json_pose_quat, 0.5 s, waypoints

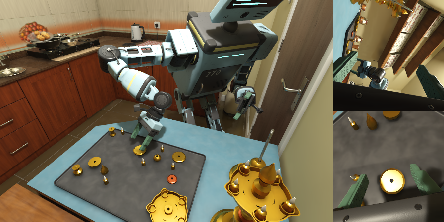R 318 -553 64, 13 -62 -77, -98 -19 -1, 78. L 348 -37 122, 53 -82 21, 2 26 96, 110. Base. Camera 858 -633 578, -77 31 -56, 38 93 -1
{"right": {"position": [0.318, -0.553, 0.064], "rotation": [0.212, 0.725, -0.600, 0.264], "gripper": 0.078}, "left": {"position": [0.348, -0.037, 0.122], "rotation": [0.761, 0.585, 0.226, 0.162], "gripper": 0.110}, "base": [0.000, 0.000, 0.000]}

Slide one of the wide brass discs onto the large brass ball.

{"right": {"position": [0.319, -0.551, 0.019]}}
